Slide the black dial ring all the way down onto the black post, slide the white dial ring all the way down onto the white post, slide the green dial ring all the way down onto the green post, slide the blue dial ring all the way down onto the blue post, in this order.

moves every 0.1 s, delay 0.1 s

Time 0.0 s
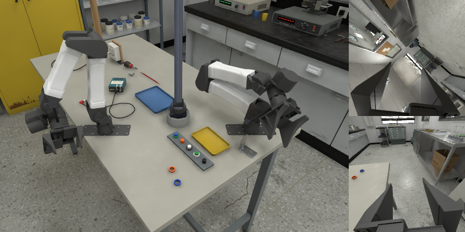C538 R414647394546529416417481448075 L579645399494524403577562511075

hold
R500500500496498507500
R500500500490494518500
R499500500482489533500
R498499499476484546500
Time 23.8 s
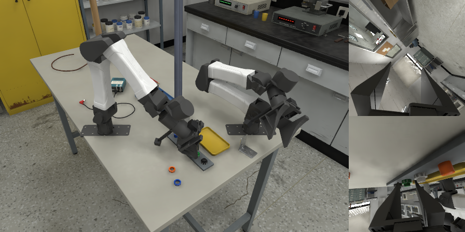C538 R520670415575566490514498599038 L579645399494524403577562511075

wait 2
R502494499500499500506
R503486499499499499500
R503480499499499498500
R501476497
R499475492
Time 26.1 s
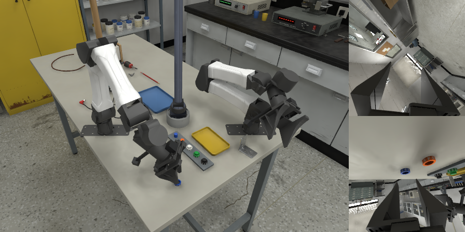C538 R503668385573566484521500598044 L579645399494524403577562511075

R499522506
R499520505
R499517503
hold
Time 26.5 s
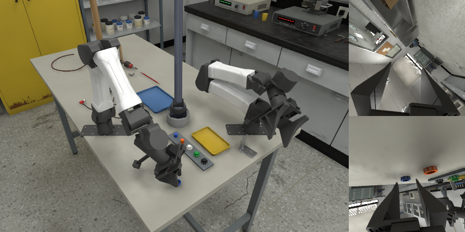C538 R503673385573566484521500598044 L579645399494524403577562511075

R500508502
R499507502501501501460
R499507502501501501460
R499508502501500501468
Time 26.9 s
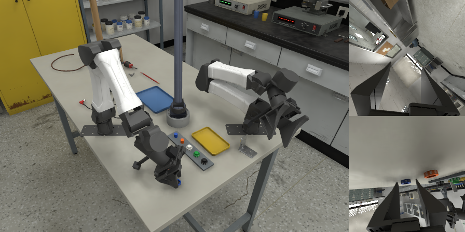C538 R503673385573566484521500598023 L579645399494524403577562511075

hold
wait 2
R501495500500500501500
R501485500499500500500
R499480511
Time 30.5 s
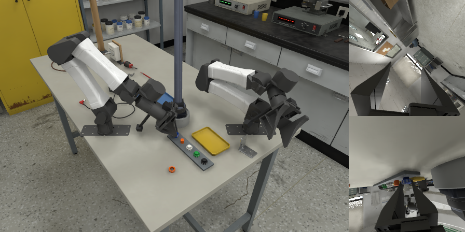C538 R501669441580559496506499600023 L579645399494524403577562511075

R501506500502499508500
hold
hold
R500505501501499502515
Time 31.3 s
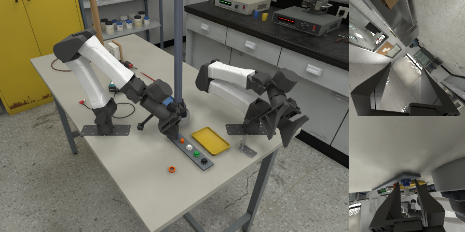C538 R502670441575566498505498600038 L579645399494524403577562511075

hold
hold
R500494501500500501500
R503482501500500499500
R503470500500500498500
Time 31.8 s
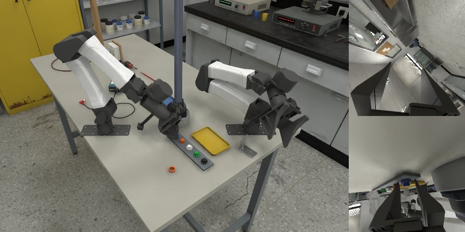C538 R502670441575566498505498600038 L579645399494524403577562511075

R502461499
R496457499
R490458499
R484465499
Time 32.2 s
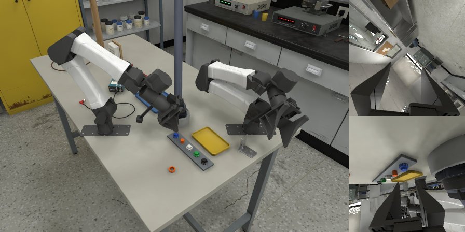C538 R501657441576565498505497600038 L579645399494524403577562511075

R483473499
R488483499
R494489500
R499493500499500499500
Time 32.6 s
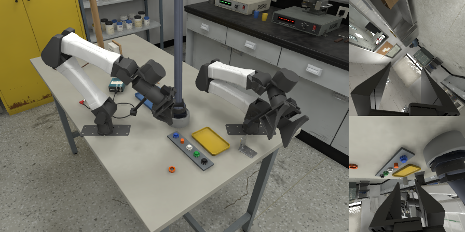C538 R497652441576565498505497600038 L579645399494524403577562511075

hold
hold
hold
hold
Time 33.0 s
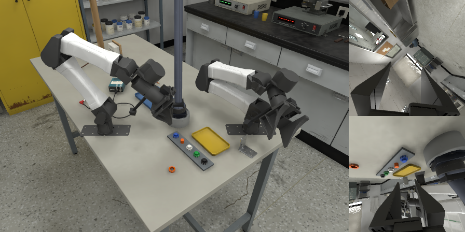C538 R496651441576565498505498600038 L579645399494524403577562511075

hold
hold
hold
hold
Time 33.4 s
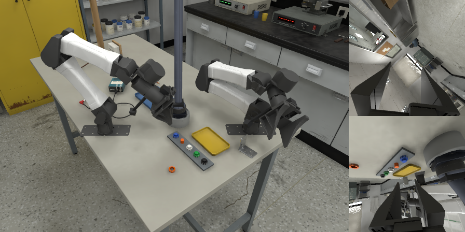C538 R496651441576565498505498600038 L579645399494524403577562511075

done
